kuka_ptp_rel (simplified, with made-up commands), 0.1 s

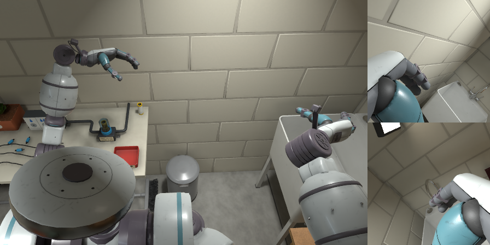R joints 90 138 -48 136 -119 60 -33, 379 -679 570, 91 -12 -40, -17 -98 -8, 119, tips 21 -14 152, 30 130 154, 6 130 155. L joints 82 18 -16 91 90 -88 49, 728 3 498, -49 -78 -40, -86 50 7, 94, tips 22 -1 153, 30 -115 155, 6 -116 154. Torso joints 491. Base. Camera -195 -202 1205, 66 -3 -75, -4 -100 0

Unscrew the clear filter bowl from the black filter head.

L: PTP_REL {A1 0.80, A2 -0.33, A3 -0.80, A4 -2.37, A5 2.64, A6 -3.79, A7 -5.46}
L: GRIP(75.7)
L: SET_thumb({thumb_x 0.0, thumb_y -3.3, thumb_z -0.1})
L: SET_index({index_x 0.0, index_y 2.9, index_z -0.1})
L: SET_middle({middle_x 0.0, middle_y 4.2, middle_z 0.0})
